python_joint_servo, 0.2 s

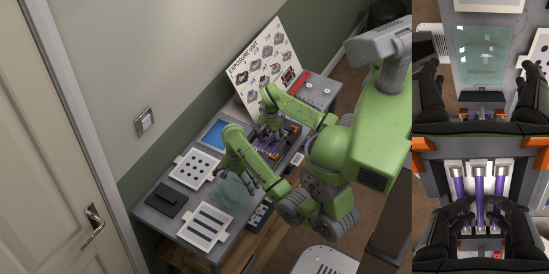R joints -2 -23 63 63 134 129 136, 456 -184 44, 0 0 -100, 100 0 0, 22, tips 19 -19 146, 18 19 146, -18 19 147, -18 -19 147. L joints -17 -18 58 72 120 147 -43, 446 90 89, 0 0 -100, 100 0 0, 126, tips 18 82 142, 18 -81 143, -18 -81 143, -18 81 143. Torso joints 786. Base. Camera -134 942 1562, 41 -50 -76, -82 -56 -7
right.servo_j([-0.037, -0.408, 1.105, 1.103, 2.331, 2.255, 2.367])
right.gripper.move(0.022)
right.move_thumb(0.019, -0.019, 0.146)
right.move_index(0.018, 0.019, 0.146)
right.move_middle(-0.018, 0.019, 0.147)
right.move_ring(-0.018, -0.019, 0.147)
left.servo_j([-0.290, -0.318, 1.020, 1.264, 2.095, 2.573, -0.754])
left.gripper.move(0.126)
left.move_thumb(0.018, 0.082, 0.142)
left.move_index(0.018, -0.081, 0.143)
left.move_middle(-0.018, -0.081, 0.143)
left.move_ring(-0.018, 0.081, 0.143)
torso.move(0.786)
base.move(0.000, 0.000, 0.000)

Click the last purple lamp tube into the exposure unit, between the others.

right.servo_j([-0.038, -0.403, 1.090, 1.104, 2.339, 2.241, 2.377])
right.move_thumb(0.019, -0.018, 0.147)
left.move_thumb(0.018, 0.081, 0.143)
left.move_ring(-0.018, 0.080, 0.143)
